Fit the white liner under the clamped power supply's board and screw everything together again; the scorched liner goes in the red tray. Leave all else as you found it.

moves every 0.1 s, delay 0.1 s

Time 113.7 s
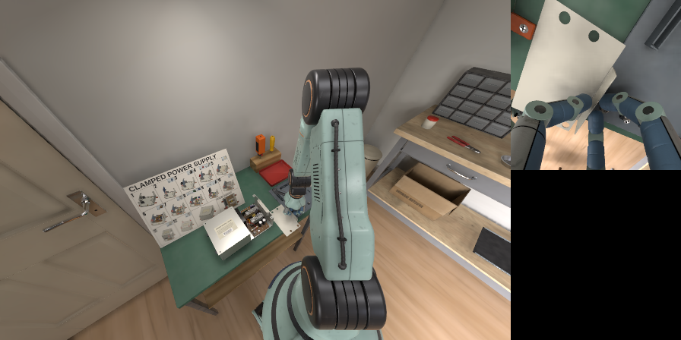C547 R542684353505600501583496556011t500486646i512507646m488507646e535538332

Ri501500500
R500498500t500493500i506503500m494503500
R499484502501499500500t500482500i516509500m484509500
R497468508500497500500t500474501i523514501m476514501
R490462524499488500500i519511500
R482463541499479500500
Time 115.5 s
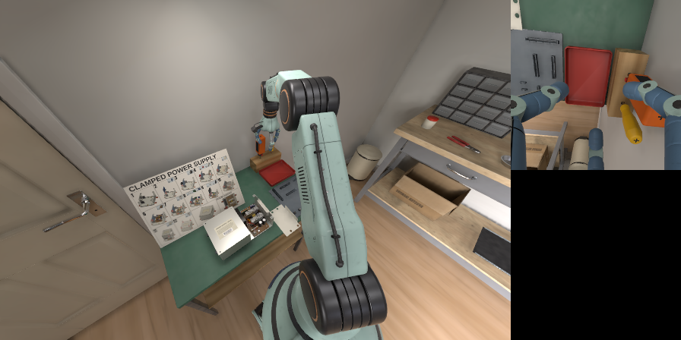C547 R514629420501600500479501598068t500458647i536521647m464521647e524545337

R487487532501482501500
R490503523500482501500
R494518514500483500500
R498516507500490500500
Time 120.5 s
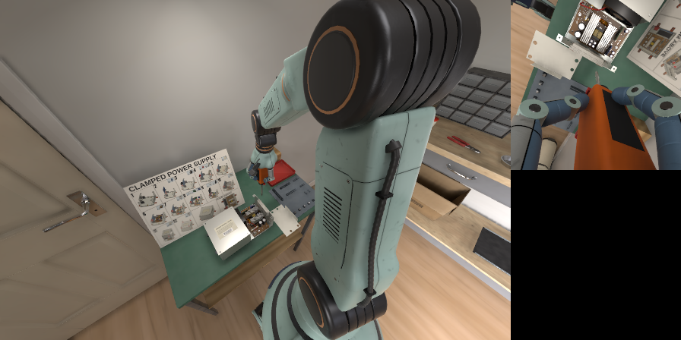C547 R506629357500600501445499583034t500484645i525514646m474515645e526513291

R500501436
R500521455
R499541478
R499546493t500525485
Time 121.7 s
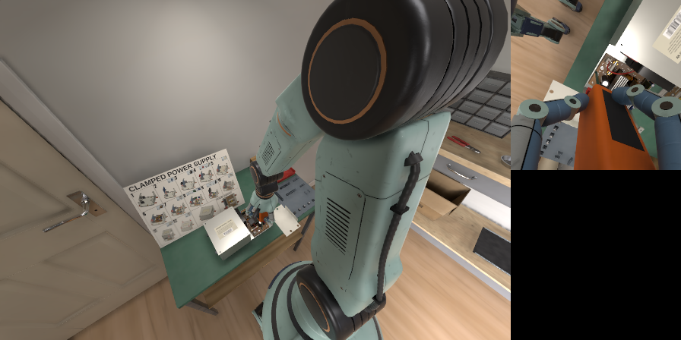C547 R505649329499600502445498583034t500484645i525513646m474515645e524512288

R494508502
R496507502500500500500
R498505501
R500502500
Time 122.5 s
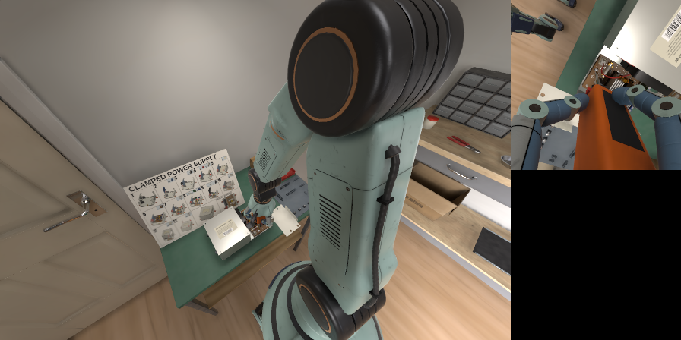C547 R503654329498600505444495583034t500484645i525514646m473514645e521513292

R500504499
R500503500
R500505500
R500507500
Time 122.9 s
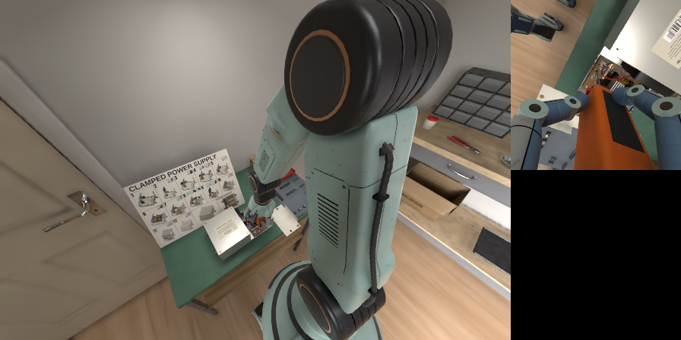C547 R503655329498600505444495583034t500484645i525514645m473514645e521514293

R500509500t500524487i465479476m538481476
R500511500t500526484m537481478
hold
hold
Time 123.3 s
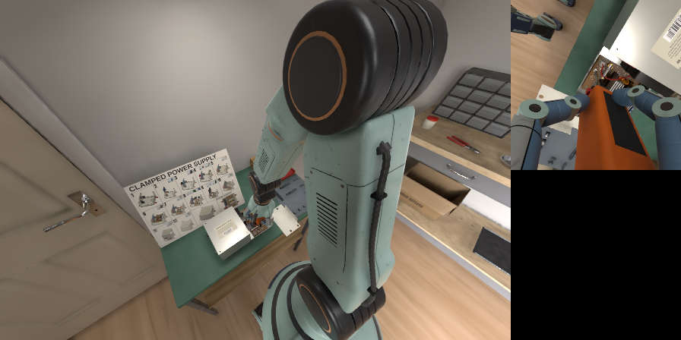C547 R502655330497600506444494583033t500485644i524515645m473514645e520514294

R500509500
R501508500
hold
R500508499
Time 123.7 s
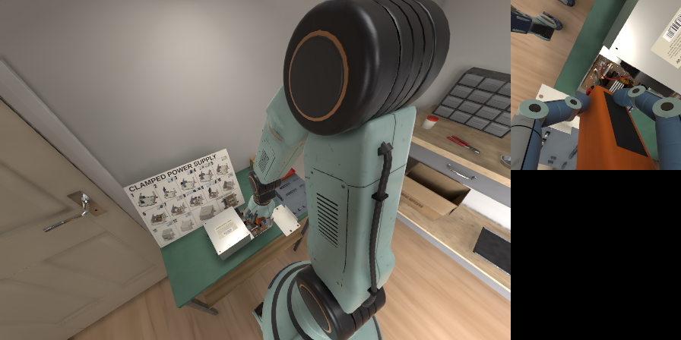C547 R502655330497600506444494583033t500485644i524515645m473515645e520514293

hold
hold
hold
hold
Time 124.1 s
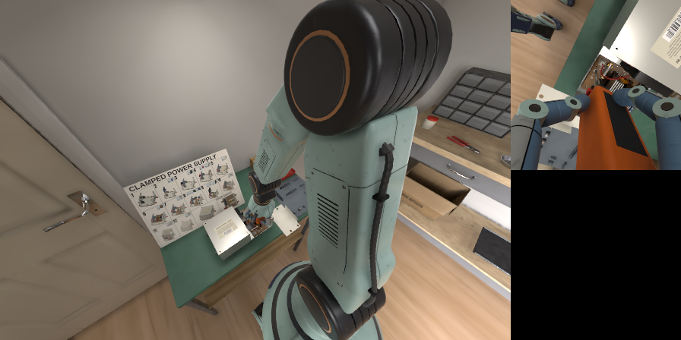C547 R502655330497600506445494583033t500485644i524515645m473515645e520514293

hold
hold
hold
hold
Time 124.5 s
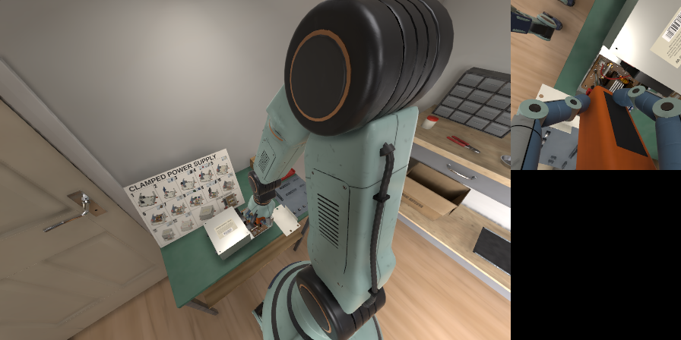C547 R502655330497600506445494583033t500485644i524515645m473515645e521514293

R500509500
hold
hold
hold
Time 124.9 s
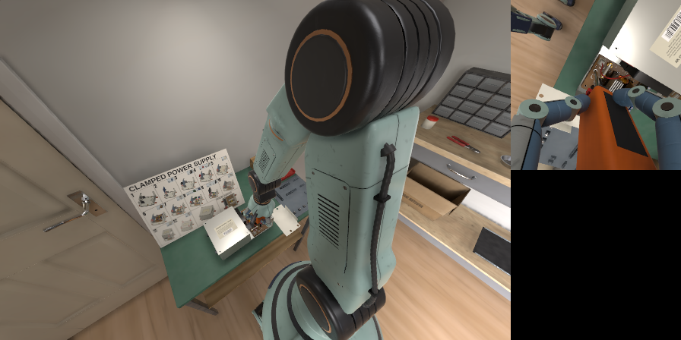C547 R502655330497600506445494583033t500485644i524515645m473515645e521514293

hold
hold
hold
hold
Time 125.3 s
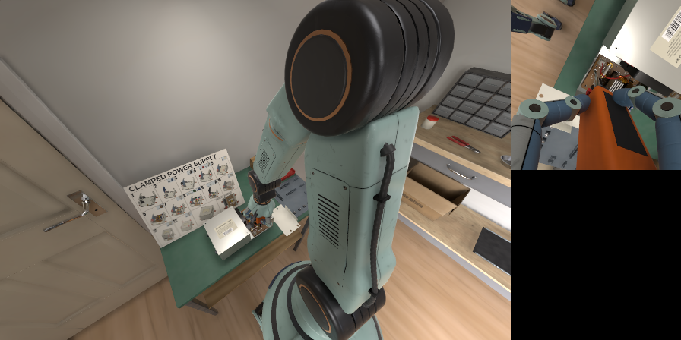C547 R502655330497600506444494583033t500485644i524515645m473515645e521514293

R501509499
hold
hold
R500508500
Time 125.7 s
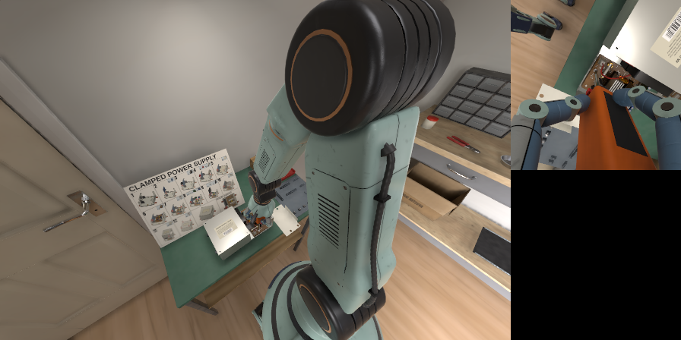C547 R502655330497600506444494583033t500485644i524515645m473515645e521514293

hold
hold
hold
R500504499
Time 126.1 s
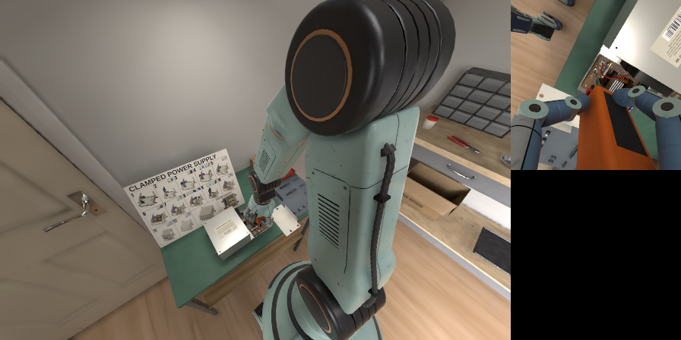C547 R502655330497600506444494583033t500485644i524515645m473515645e521514293

R501499499
R501496499
R500491500
R499479501
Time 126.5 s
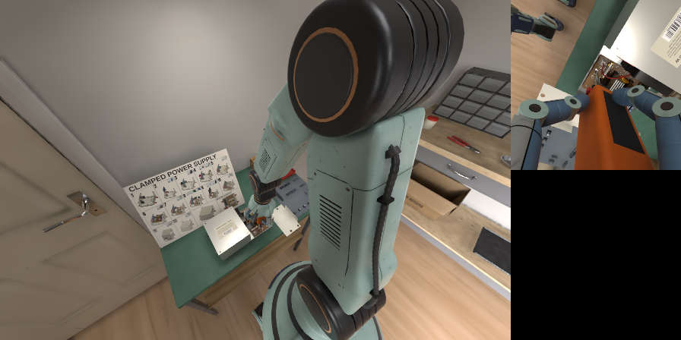C547 R503654329498600505444494583034t500484644i524514645m473514646e522513291

R498469504
R493469515
R485474528
R478485540
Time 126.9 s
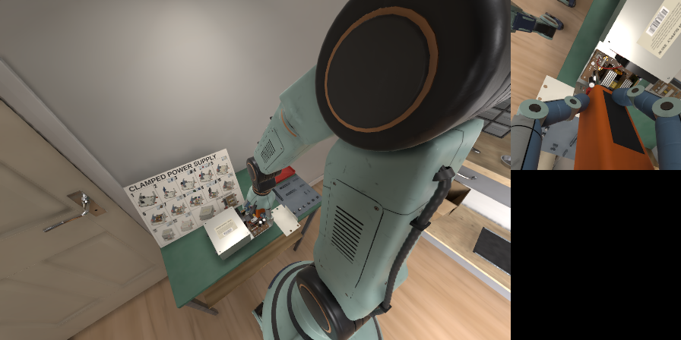C547 R501642333498600505444494583034t500484644i524514645m473514646e526510283

R475496547
R475504548
R477509543
R485519527
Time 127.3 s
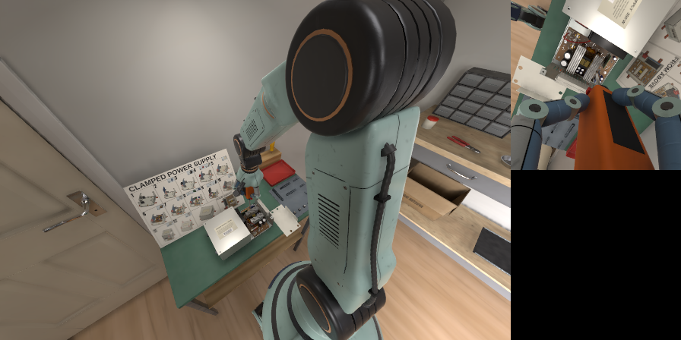C547 R491639351498600504444495583034t500484644i524514645m473514646e520515295

R494527511
R499519502
hold
hold
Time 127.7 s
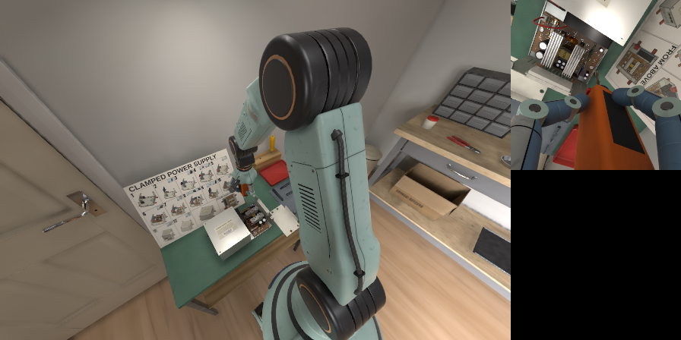C547 R487648359498600504444495583034t500484644i524514645m473514646e515521305

hold
hold
R505507496502499500500t500526483i465480477m536480477
R509514493503499500500
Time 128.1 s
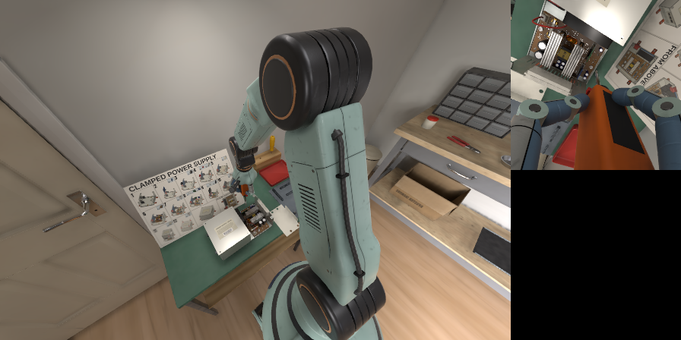C547 R487648359498600505444495583034t500484644i524514645m473514646e514520305

R507512494502500500500
R503507497
hold
R500500500
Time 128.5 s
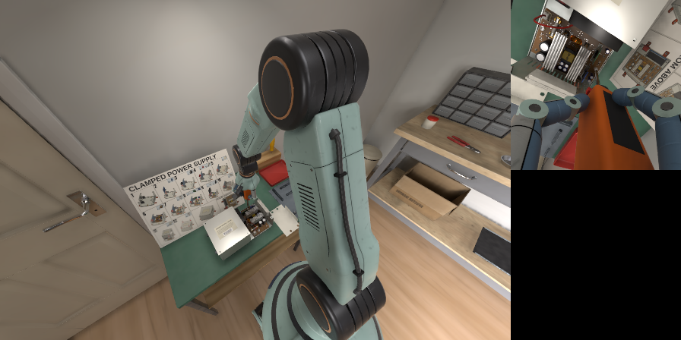C547 R490653357498600508444492582034t500484644i524515645m473514646e514521306

hold
hold
R500502500
R500504500
R500504500
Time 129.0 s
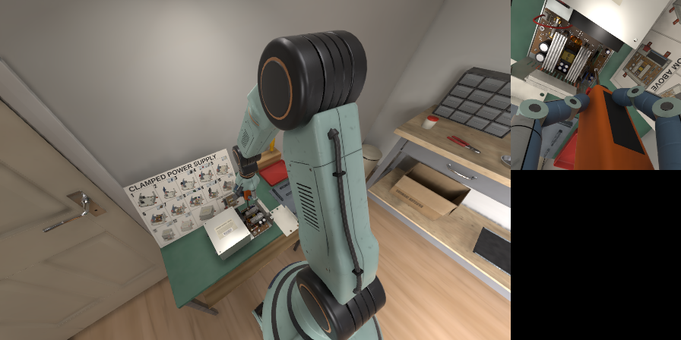C547 R490654357498600508444492582034t500484644i524515645m473514646e514521307

R500503500
R500504500
R500506500
R501508500
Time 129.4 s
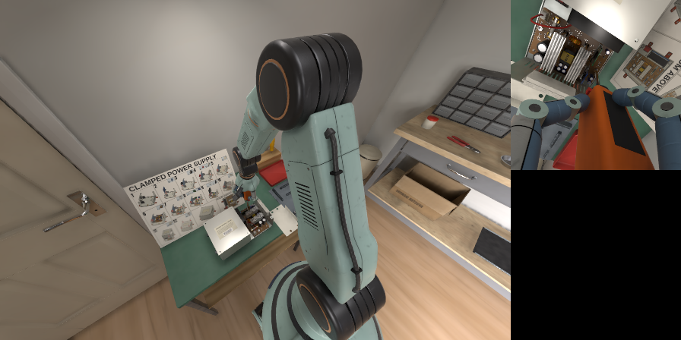C547 R489655358498600508444492582034t500485644i524515645m473514645e513522308

R501510499
hold
R500510500
hold
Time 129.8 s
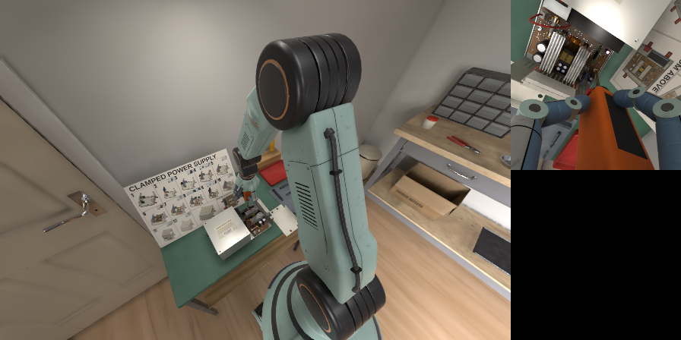C547 R489655358497600509444491582033t500486643i523516645m472514645e513522308

R500510500499500499500
Rt500524485
hold
hold
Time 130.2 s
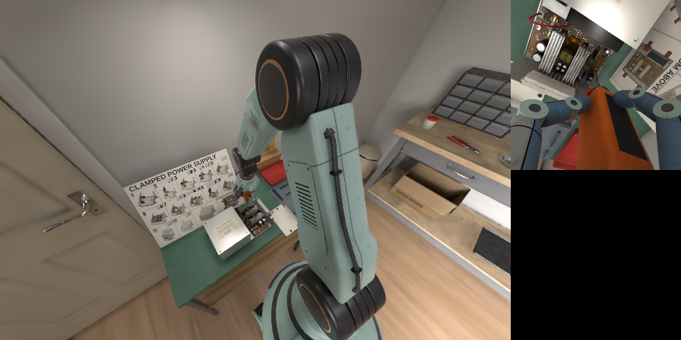C547 R489655358498600509444491582033t500486643i523517645m472514645e513522308

R501510500
R501509500
hold
hold
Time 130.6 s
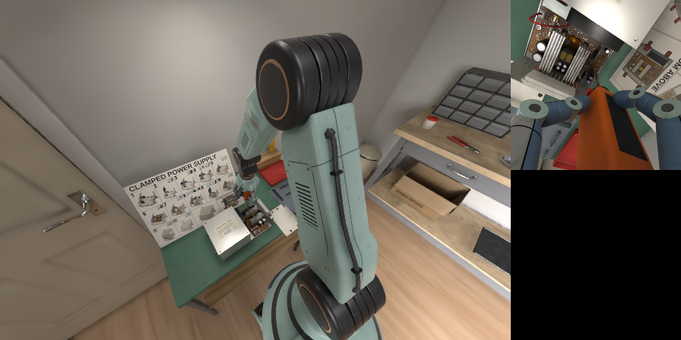C547 R489655358498600509444491582033t500486643i523517645m472514645e513522308

R501509499
hold
hold
hold
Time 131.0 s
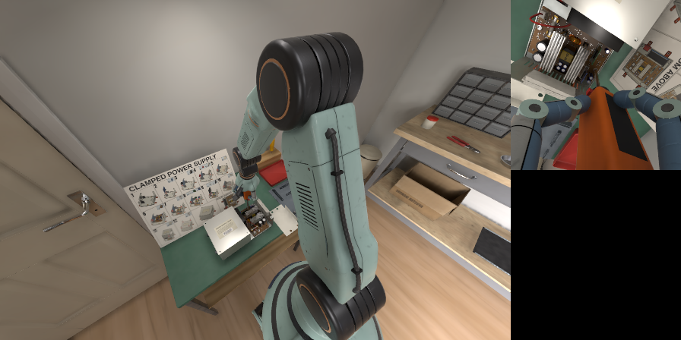C547 R489655358498600509444491582033t500486643i523517645m472514645e513522307

hold
hold
R500510500
hold
